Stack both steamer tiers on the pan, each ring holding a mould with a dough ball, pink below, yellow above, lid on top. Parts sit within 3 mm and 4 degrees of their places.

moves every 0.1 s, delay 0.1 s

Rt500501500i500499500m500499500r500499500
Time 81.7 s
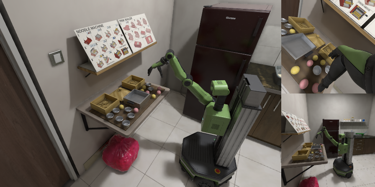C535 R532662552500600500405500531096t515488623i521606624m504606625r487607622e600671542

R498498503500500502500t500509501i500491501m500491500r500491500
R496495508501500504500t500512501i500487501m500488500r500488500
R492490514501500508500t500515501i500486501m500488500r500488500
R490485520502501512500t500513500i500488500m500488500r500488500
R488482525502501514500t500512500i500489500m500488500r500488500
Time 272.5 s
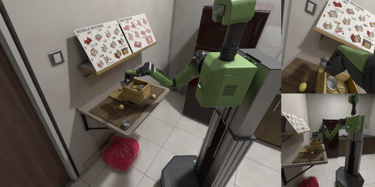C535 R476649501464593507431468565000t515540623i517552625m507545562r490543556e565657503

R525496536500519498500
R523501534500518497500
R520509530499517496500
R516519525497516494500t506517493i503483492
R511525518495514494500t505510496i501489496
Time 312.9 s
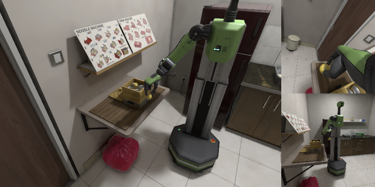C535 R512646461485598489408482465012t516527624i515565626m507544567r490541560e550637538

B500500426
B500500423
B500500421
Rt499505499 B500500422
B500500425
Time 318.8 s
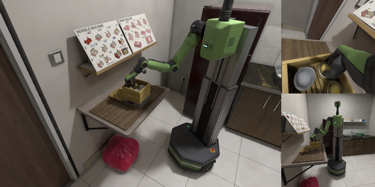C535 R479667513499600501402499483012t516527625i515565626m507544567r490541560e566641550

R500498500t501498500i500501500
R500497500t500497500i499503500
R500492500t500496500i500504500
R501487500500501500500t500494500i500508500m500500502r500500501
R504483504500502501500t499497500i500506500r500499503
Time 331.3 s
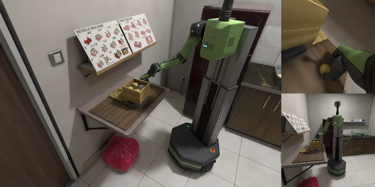C535 R507696564500600500404500528024t515520624i515574626m506543574r490540566e595640595

Rt500504500i500495500
Ri500495500
Rt500503500i500495500
Rt500501500i500498499
Rt500504499i500495498m500500498r500500498
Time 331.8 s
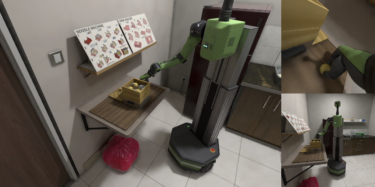C535 R507696564500600500404500528016t515525624i515568626m506543574r490540566e595640595

Rm500500497r500500497
Rt500505499i500495499m500500497
Rm500500497r500500497
Rt500505499m500500497
Rm500500497r500501498
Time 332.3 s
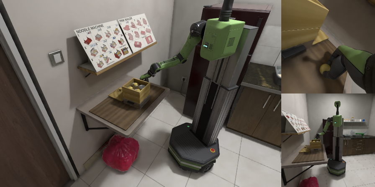C535 R507696564500600500404500528014t515526624i515566625m507543570r490540562e595640595

Rr500501498
hold
R500495500501500500500
R501485500501500501500
R501471500503498503500
R501459499504495505500
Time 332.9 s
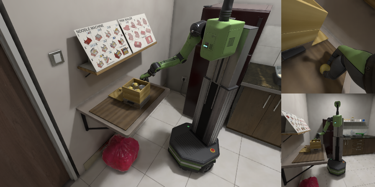C535 R507694564499600501404499528014t515526624i515566625m507543568r490541560e595640596

R501451498505493506500
R501447497506493507500
R500449490506492506500
R498455479504492505500
R496463468502492502500
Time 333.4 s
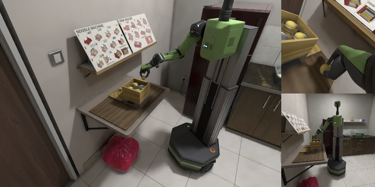C535 R507668562487599510402486515014t515526624i515566625m507543568r490541560e591632605

R494472460499492500500
R494478454497492498500
R495479451497490497500
R496479450496489498500
R498480450496488498500
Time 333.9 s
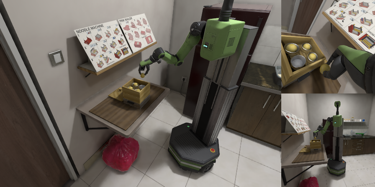C535 R504652541486599506401486499014t515526624i515566625m507543568r490541560e583643583

R499493454497489495500
R498514463499491492500
R499527476500494491500
R499528489501497493500
R500520498500499496500
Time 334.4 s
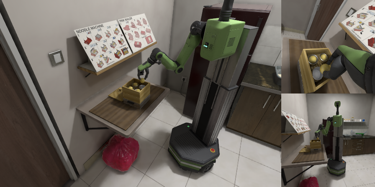C535 R503653519496600500402496482013t515526624i515566625m507543568r490541560e579647559

R501509500
hold
R500499500500500500500
hold
hold
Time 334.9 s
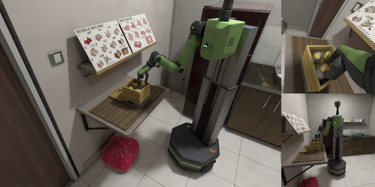C535 R504659518500600501402500481013t515526624i515566625m507543568r490541560e580647558

hold
R499506500501500499500
R497512499501499498500
R497514499501499498500t499504499m500501499
R498513500
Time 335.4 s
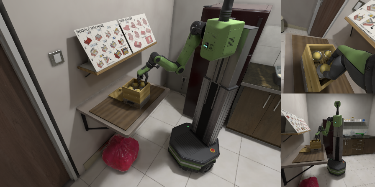C535 R503661519501600502402502481013t515526624i515566625m507543568r490541560e580647557

R500512500500500499500
R500509500
R500505500
hold
R500500500
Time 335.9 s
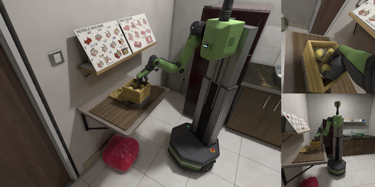C535 R502667518503600502402503481014t514527624i515566625m507544567r490541560e582648558

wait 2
R500499500t500503500i501497500
Rt500501500i500499500
R500498500t500499500i500501500
R500497500t500498500i500502500
R500490500t500496500i500503500
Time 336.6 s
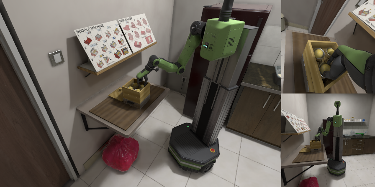C535 R502666519503600502402503481015t514526624i515567625m507544567r490541560e582648558

R500483500i500504500m500500501r500500501
R500479500501500500500i500504500m500500502r500499503
R500479500t501498500m500499505r500499504
R500487500m500499505r500499504
R501496500i500501500m500500504r500500503
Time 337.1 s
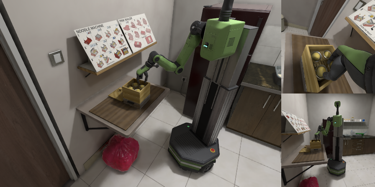C535 R502658519502600503402503481021t514522624i515572625m507544569r490540563e578647556

Rm500500503
hold
R500500499
hold
hold
hold
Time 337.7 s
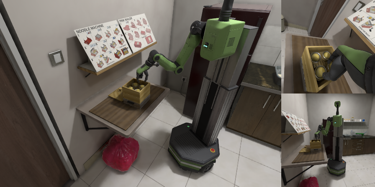C535 R503657518503600503402503481022t515521624i515573625m507543574r490540566e577646556

Rt500499501i500502501
Rt500492502i501510502m499501511
Rt500480502i504520502m498512533
Rt500472499i507527499m499542547
Rt500475497i506521497m500555538
Ri505512497m502548517
Rm501527502
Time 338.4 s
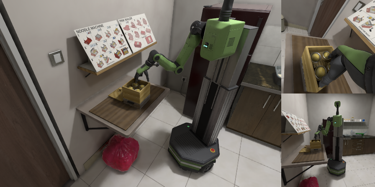C535 R503657518503600503402503481081t515494625i521601626m505579623r490540566e577646556

hold
Rm500504499
hold
R500495501500500501500t500513502i500492501m500492500
R500485501499500503500t500517502i500488501m500488500
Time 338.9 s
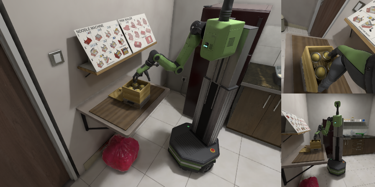C535 R503657518502600503402503481096t515488623i524606624m506606625r490540566e577646556

R501478509501500505500i500487500m500488500
R501476524505501507500t500510500i500489500m500488500
R500482538509502507500t500509499i500488500m500488500
R499491548513502505500t500511499i500488500m500488500
R499497551516502503500t500511500i500489500m500488500
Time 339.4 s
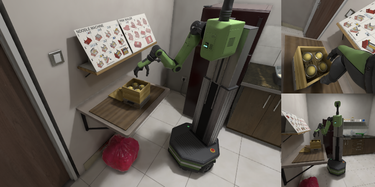C535 R502647528493599510402494482064t515508625i524586626m506588625r490540566e575645565

R499499552517501502500t500506500
R498500551517501502500t500503500i500498500m500498500r500500499
R495502551516502501500i500497500m500497500r500500501
R486507544513503500500t500503500i500496500m500496500
R474514530507503500500t500499500i500499500m500499500r500500501
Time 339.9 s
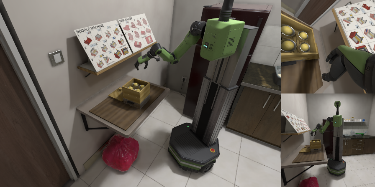C535 R501646557489591539401496483044t515518624i524576625m506577625r490540565e575637589

R466520512500503500500t500505499i500497499m500498499r500500499
R463522493494504499500t500502500i500499500m500499500r500500499
R463522480490503499500t500503500i500498500m500498500
R464522475489502500500t500503500i500498500m500497500r500500498
R466521474489502501500t500499500i499500500m501500500r500500501
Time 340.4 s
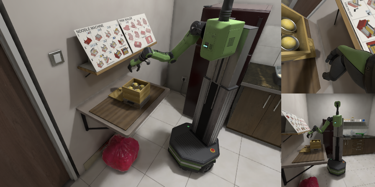C535 R484657561494592538401497490036t515521624i524572625m506573625r490540565e569636585

R467520474489502500500t500499500i500501500
R469519475491501500500m500501500
R471518475492501500500
R473517477492501500500
R474517479493501500500
